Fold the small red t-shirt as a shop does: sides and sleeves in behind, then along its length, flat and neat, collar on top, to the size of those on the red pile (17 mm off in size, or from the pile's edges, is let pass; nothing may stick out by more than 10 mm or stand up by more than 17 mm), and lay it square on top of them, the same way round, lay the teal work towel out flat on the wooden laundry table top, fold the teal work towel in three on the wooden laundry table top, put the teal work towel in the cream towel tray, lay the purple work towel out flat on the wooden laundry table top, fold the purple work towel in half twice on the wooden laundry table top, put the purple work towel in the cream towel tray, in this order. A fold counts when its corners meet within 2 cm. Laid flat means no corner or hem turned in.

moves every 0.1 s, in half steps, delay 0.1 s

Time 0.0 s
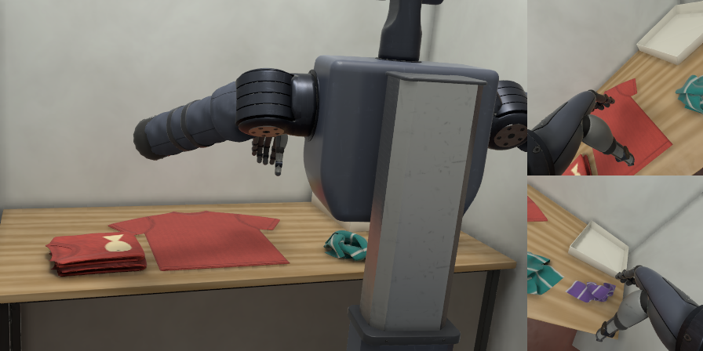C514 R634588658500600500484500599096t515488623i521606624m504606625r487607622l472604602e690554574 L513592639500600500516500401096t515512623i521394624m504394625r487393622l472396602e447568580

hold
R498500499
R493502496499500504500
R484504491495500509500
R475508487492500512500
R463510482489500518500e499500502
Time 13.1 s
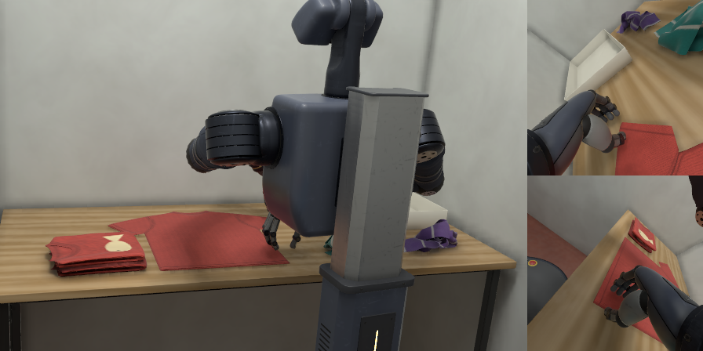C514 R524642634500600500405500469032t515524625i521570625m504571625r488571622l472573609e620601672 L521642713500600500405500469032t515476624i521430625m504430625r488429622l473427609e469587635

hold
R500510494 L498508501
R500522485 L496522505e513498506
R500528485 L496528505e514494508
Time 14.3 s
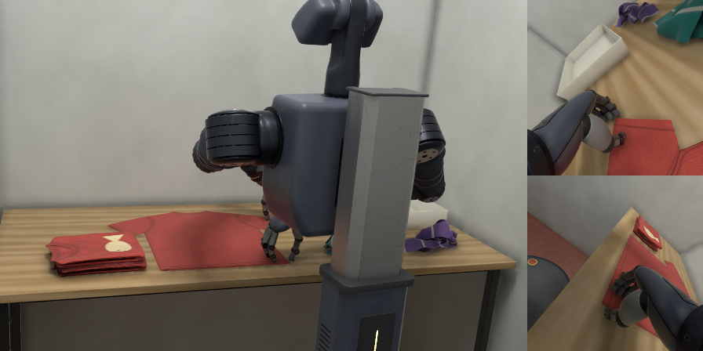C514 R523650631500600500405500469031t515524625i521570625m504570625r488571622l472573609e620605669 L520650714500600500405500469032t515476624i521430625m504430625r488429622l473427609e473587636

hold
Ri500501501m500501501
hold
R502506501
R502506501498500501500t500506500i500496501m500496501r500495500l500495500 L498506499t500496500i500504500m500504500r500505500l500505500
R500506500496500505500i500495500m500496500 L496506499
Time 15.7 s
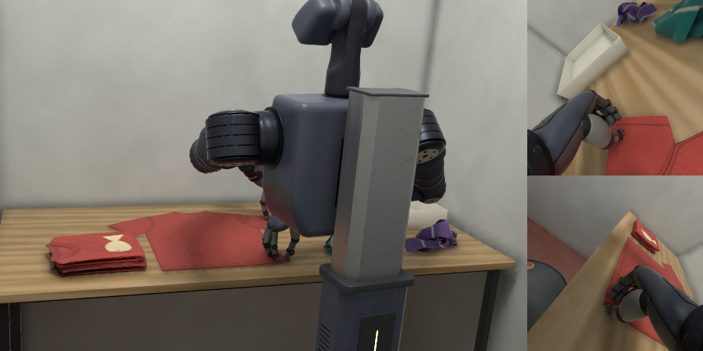C514 R521650631496600499405496469008t515532625i521554626m504556626r488557622l472559609e620606668 L518650714500600500405500469013t515468624i521440625m504440625r488443622l472441609e471588636

Rt501508499i500494498m500494499r500494500l501495500 L494506498t500497500i500505500m500504500r500505500l500505500
Rt501508500m500494500r500494500l501494500 Lt500497500i500505500m500504500r500506500l500506500
Rt501503499i500499500m500495500r500495500l500494500 Lt500497501i500505500m500505500r500506500l500506500
Rt501512497i500495498m500498499l500495500 Lt500497500i500506499m500505500l501505500
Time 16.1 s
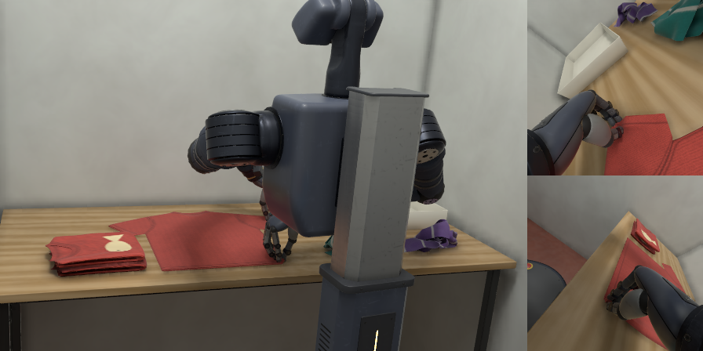C514 R521650630496600499405496469000t514535626i521549625m504550626r487549622l472553609e619606668 L517650713500600500405500469005t515465624i521446626m504445625r487449622l472447609e470588635

Rt504530488i498485494m501493496 Lt500495500i500506499m500505500
Rt506544477i497477488m501489494 Lt500494500i500506499m500505500
Rt508548471i495474486m501487493 Lt500497500i500503499m500503500r500501500
Ri494476487m501487492 Lt502482494i499510496m500505498
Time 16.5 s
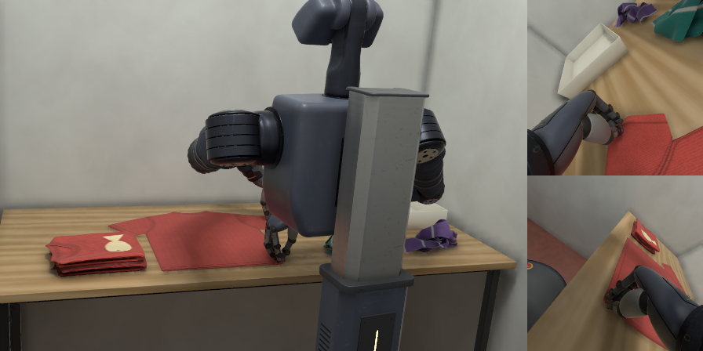C514 R521650631496600499405496469000t514537625i524548625m504550626r487547622l472549609e620606668 L517650713500600500405500469000t515464625i521449626m504450626r488452622l473451609e470588635

Ri495475486 Lt504465483i497519491m501510495
Rt508547472 Lt507453471i496526486m501513492
Rm502487493
R499506502t509546472 L500504500t507454472
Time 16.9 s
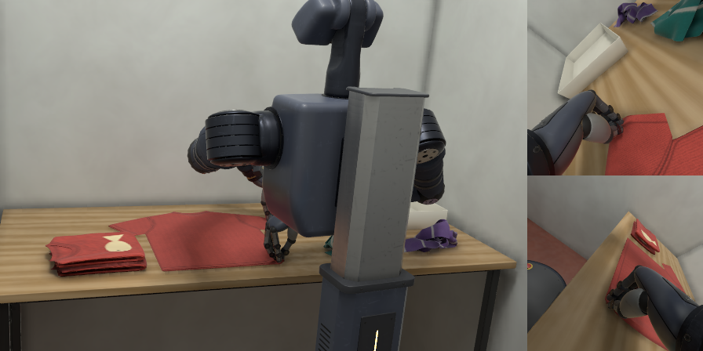C514 R521650630496600499405495469000t512539625i522548625m503550625r487547622l472549609e620606668 L517650713500600500405500469000t515462625i522451625m505451626r488453622l473451609e470588635

R499500502501500498500 L500496500501500498500
R499496502501500496500 L498484501501500496500m501514492
R498492501502500494500m503485492 L492470500502500494500
R494488498502500492500 L490460497502500494500m501515492e468480495
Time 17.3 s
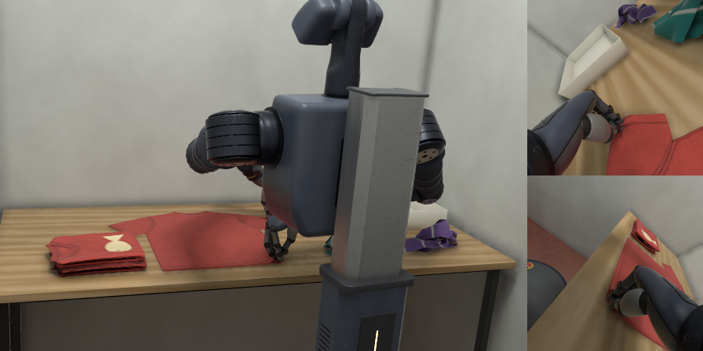C514 R521649631497600499405497469000t512542624i522547625m502551626r487547622l472549609e619606669 L517649713501600500405501469000t514461624i522451625m504451625r488453622l473451609e469588635

R493484496502500492500 L485454494502500492500t508455472
R493484496502500492500 L481452493502500492500t508457473
R490484497502500492500 L475454491502500492500
R488484497503500490500 L470456490503500490500
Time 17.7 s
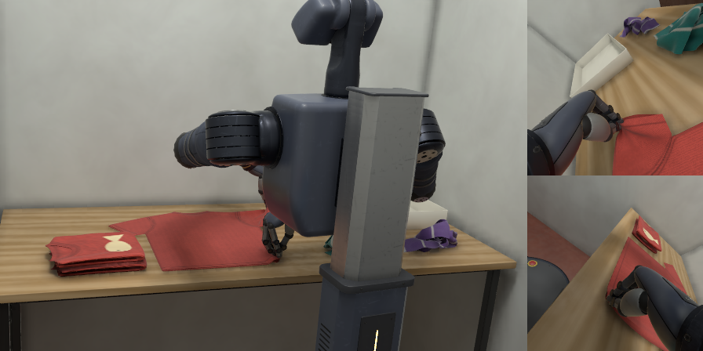C514 R520646630503600501405503469000t512543624i521546624m503551626r487547622l472549609e612606671 L514638712507600502405507469000t513456623i522451625m504450627r488453622l473451609e459584633

R487486494505500491500 L464458488503500490500
R483486493505500491500 L460460487502500492500
R483488493503500490500 L456464486502500492500
R483488495503500490500 L452468485503500490500e455492475
